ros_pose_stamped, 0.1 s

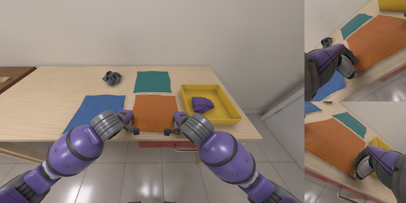R 416 -116 827, 1 1 -100, 100 -5 1, 20, tips 15 31 123, 21 65 125, 4 68 125, -13 69 122. L 423 110 827, 0 -1 -100, -100 5 0, 28, tips 15 -25 124, 21 -68 125, 4 -68 125, -13 -69 121. Base. Head 0 48. Camera 172 0 1290, 67 0 -74, 0 -100 0
right_pose: {position: {x: 0.4158, y: -0.1156, z: 0.8272}, orientation: {x: -0.723, y: -0.690, z: -0.004, w: 0.000}}
right_gripper: {position: 0.0201}
right_thumb: {thumb_x: 0.0154, thumb_y: 0.0314, thumb_z: 0.1232}
right_index: {index_x: 0.0208, index_y: 0.0651, index_z: 0.1248}
right_middle: {middle_x: 0.0040, middle_y: 0.0678, middle_z: 0.1246}
right_ring: {ring_x: -0.0127, ring_y: 0.0689, ring_z: 0.1218}
left_pose: {position: {x: 0.4233, y: 0.1105, z: 0.8275}, orientation: {x: 0.690, y: -0.724, z: 0.002, w: 0.002}}
left_gripper: {position: 0.0279}
left_thumb: {thumb_x: 0.0150, thumb_y: -0.0251, thumb_z: 0.1240}
left_index: {index_x: 0.0210, index_y: -0.0682, index_z: 0.1253}
left_middle: {middle_x: 0.0037, middle_y: -0.0679, middle_z: 0.1254}
left_ring: {ring_x: -0.0128, ring_y: -0.0688, ring_z: 0.1214}
base: {forward: 0.0000, left: 0.0000, turn_left: 0.000}
head: {pan: 0.002, tilt: 0.837}

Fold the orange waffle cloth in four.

right_pose: {position: {x: 0.4160, y: -0.1157, z: 0.8276}, orientation: {x: -0.723, y: -0.690, z: -0.004, w: 0.000}}
right_gripper: {position: 0.0279}
right_thumb: {thumb_x: 0.0153, thumb_y: 0.0251, thumb_z: 0.1243}
right_index: {index_x: 0.0208, index_y: 0.0684, index_z: 0.1253}
right_middle: {middle_x: 0.0039, middle_y: 0.0683, middle_z: 0.1250}
right_ring: {ring_x: -0.0127, ring_y: 0.0696, ring_z: 0.1219}
left_pose: {position: {x: 0.4235, y: 0.1105, z: 0.8278}, orientation: {x: 0.690, y: -0.724, z: 0.002, w: 0.002}}
left_gripper: {position: 0.0280}
left_thumb: {thumb_x: 0.0147, thumb_y: -0.0251, thumb_z: 0.1242}
left_index: {index_x: 0.0210, index_y: -0.0679, index_z: 0.1255}
left_middle: {middle_x: 0.0037, middle_y: -0.0671, middle_z: 0.1249}
left_ring: {ring_x: -0.0128, ring_y: -0.0690, ring_z: 0.1215}
